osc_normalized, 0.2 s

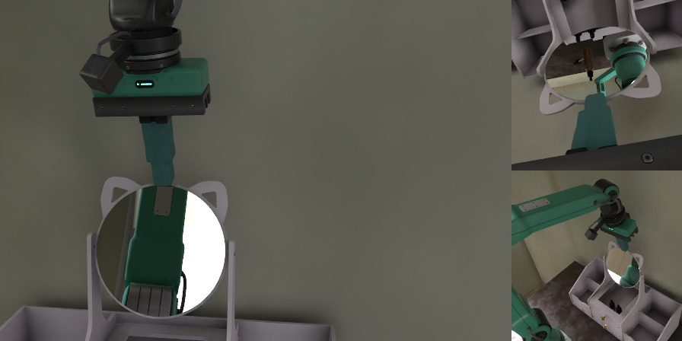R 307 181 337, 18 11 -98, -70 71 -5, 0. Camera 18 -304 477, 64 73 -24, 76 -65 2

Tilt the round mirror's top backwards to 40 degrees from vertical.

[0.045, 0.046, -0.020, 0.005, 0.003, 0.001, 1.00]
